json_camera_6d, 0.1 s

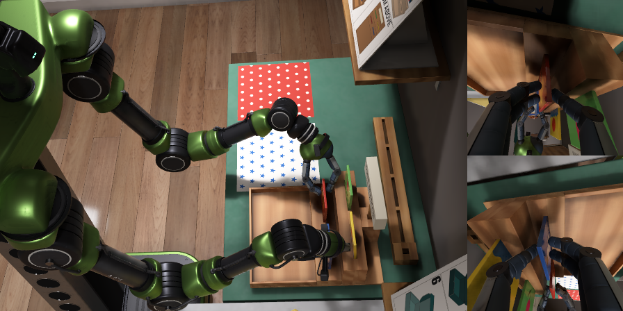R 244 242 1446, 23 27 94, -97 8 22, 12, tips 0 -16 146, 12 13 146, -12 13 146. L 247 89 1555, 21 95 22, 98 -19 -10, 13, tips 0 15 146, 12 -14 146, -12 -14 146. Base. Camera 1433, -9 -58 -81
{"right": {"position": [0.244, 0.242, 1.446], "rotation": [0.014, 0.960, -0.280, -0.974, 0.077, 0.215], "gripper": 0.012, "thumb": [0.000, -0.016, 0.146], "index": [0.012, 0.013, 0.146], "middle": [-0.012, 0.013, 0.146]}, "left": {"position": [0.247, 0.089, 1.555], "rotation": [0.051, -0.235, 0.971, 0.977, -0.188, -0.096], "gripper": 0.013, "thumb": [0.000, 0.015, 0.146], "index": [0.012, -0.014, 0.146], "middle": [-0.012, -0.014, 0.146]}, "base": [0.000, 0.000, 0.000]}

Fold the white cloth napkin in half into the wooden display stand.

{"right": {"position": [0.244, 0.242, 1.446], "rotation": [0.014, 0.960, -0.280, -0.973, 0.077, 0.215], "gripper": 0.016, "thumb": [0.000, -0.017, 0.146], "index": [0.012, 0.015, 0.146], "middle": [-0.012, 0.015, 0.146]}, "left": {"position": [0.247, 0.089, 1.555], "rotation": [0.051, -0.235, 0.971, 0.977, -0.188, -0.097], "gripper": 0.017, "thumb": [0.000, 0.018, 0.145], "index": [0.012, -0.016, 0.146], "middle": [-0.012, -0.016, 0.146]}, "base": [0.000, 0.000, 0.000]}
